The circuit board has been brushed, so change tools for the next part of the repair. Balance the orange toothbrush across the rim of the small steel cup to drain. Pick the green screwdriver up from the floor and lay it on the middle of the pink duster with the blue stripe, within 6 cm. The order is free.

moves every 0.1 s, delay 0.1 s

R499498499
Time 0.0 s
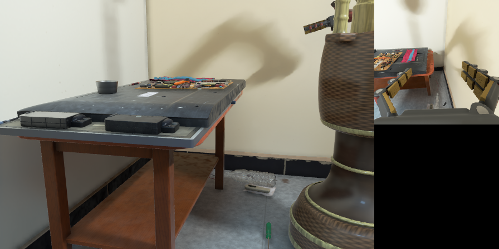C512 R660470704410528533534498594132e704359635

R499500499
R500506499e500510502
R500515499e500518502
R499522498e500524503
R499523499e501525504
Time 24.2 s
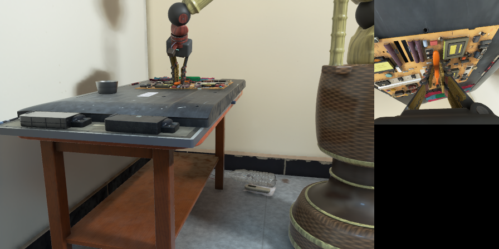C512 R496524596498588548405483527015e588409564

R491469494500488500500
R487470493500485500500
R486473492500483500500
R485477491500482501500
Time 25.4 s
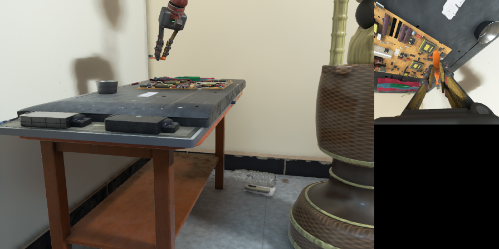C512 R478499586466587537410482459015e597395563

R482490484499482500500
R482488482499482501500
R482488482500482501500
R482488482500482501500
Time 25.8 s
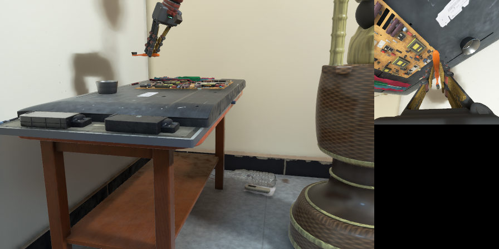C512 R470495579458587526424482437015e596394564

R481490482500482500500
R481494482500482500500
R480498482500482501500
R481503482501482501500
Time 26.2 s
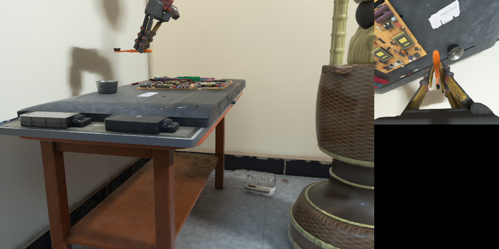C512 R461492571453587514444482419015e593396564

R481507481501481500500
R481514480500481500500
R480520481500482500500
R482525483500484501500
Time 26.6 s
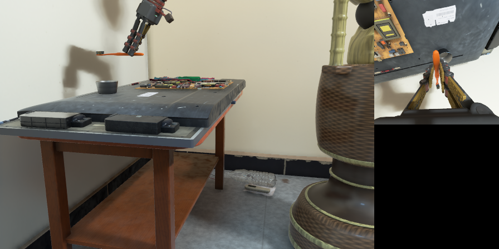C512 R453495564451587503465483408015e587403564

R485526485500486501500
R491523490500490501500
R497518494500494501500
R500509497
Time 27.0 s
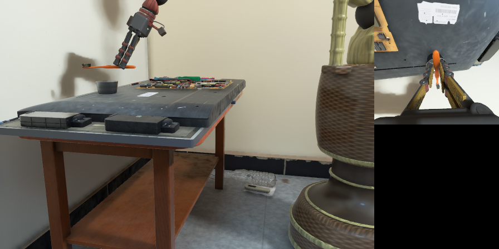C512 R445506558452587492486483402015e579415565

hold
hold
hold
R500505500
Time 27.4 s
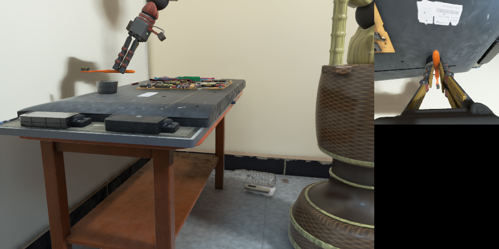C512 R444510557451587490489483402015e579417565

R498511500500500499500
R498514500
R499512499
R501507499500500501500
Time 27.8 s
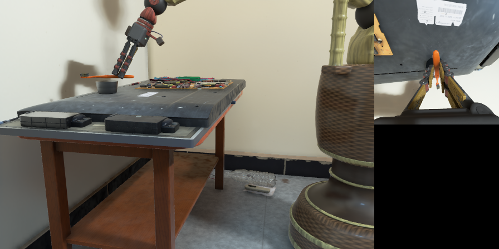C512 R443515557452587490489483402015e577421565

R502504499500500501510
R501500500500500500508
R501499500
hold
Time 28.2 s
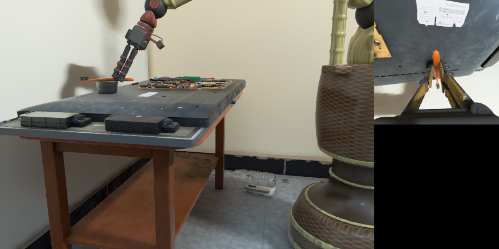C512 R443517557452587490489483402016e576422565

hold
hold
hold
hold
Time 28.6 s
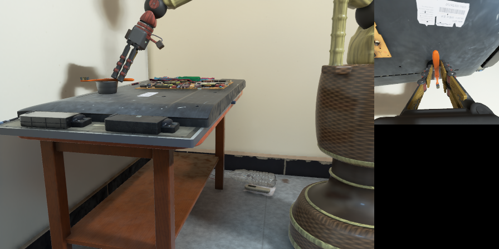C512 R443517557452587490489483402023e576422565

R502497499
R504490500
R506481500500500501540
R510469501500500501540
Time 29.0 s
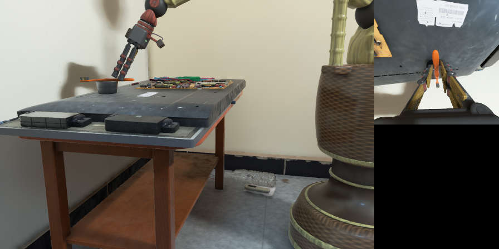C512 R444515557452587490489483402023e577421565

R514462502500500500540
R515457503500500499540
R514459503500500499540
R511468502500500500540
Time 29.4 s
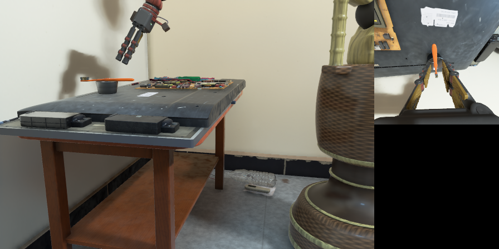C512 R449500558452587490489483402037e583409566

R508478501500500500540
R505489500500500499540
R502495500500500499540
R501499500500500500540
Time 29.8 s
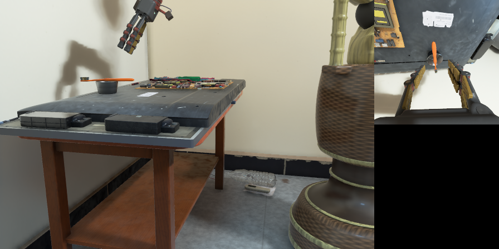C512 R451492559452587490489482402072e586403566

R501498500501500500540
R502497499501500500540
R502497499500500500538
hold
